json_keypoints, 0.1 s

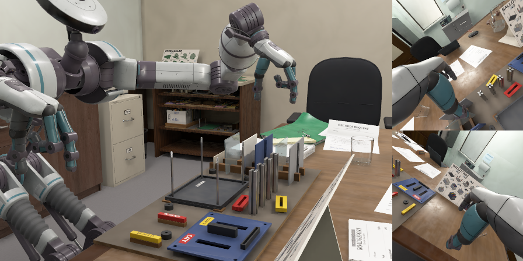R 592 -581 998, 15 1 -99, 99 8 15, 65, tips 22 -3 153, 22 110 154, 8 55 93. L 816 115 1041, 0 1 -100, -98 17 0, 65, tips 22 3 153, 22 -110 154, 8 -55 93. Base. Camera 1177 -1154 1223, -43 88 -21, 90 44 -1
{"right": {"points": [573.8, -582.9, 1117.0, 550.0, -584.8, 992.0, 633.6, -578.1, 1004.7], "thumb": [21.7, -2.7, 153.1], "index": [21.5, 110.4, 154.2], "middle": [8.4, 54.5, 92.9]}, "left": {"points": [816.1, 114.4, 1161.3, 774.2, 122.5, 1041.3, 857.9, 107.8, 1041.2], "thumb": [21.7, 2.7, 153.1], "index": [21.9, -110.5, 154.3], "middle": [8.1, -54.7, 92.9]}, "base": [0.0, 0.0, 0.000]}

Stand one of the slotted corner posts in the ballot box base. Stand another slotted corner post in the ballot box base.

{"right": {"points": [572.8, -557.7, 1106.7, 573.6, -557.6, 981.7, 640.0, -546.1, 1002.0], "thumb": [21.7, 8.3, 153.1], "index": [21.5, 99.3, 154.3], "middle": [8.4, 54.5, 92.8]}, "left": {"points": [818.1, 109.9, 1145.4, 784.9, 122.2, 1025.4, 851.5, 97.8, 1025.5], "thumb": [21.7, -8.3, 153.1], "index": [21.9, -100.0, 154.3], "middle": [8.1, -54.7, 92.8]}, "base": [0.2, 0.1, 0.000]}
